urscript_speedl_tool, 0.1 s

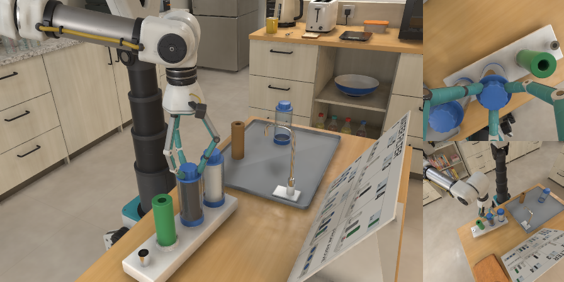R -65 424 649, 0 100 0, -100 0 5, 34, tips 0 -23 199, 21 12 199, -20 12 199. Base. Camera 609, -2 48 88, 100 3 0

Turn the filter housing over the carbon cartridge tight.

speedl(in_tool([0.008, 0.002, 0.003, 0.00, -0.01, 2.07]), a=5)
rq_move(227)
set_thumb([0.000, 0.010, 0.000])
set_index([-0.019, 0.000, 0.000])
set_middle([0.022, 0.000, 0.000])
set_base([0.000, 0.000, 0.00])
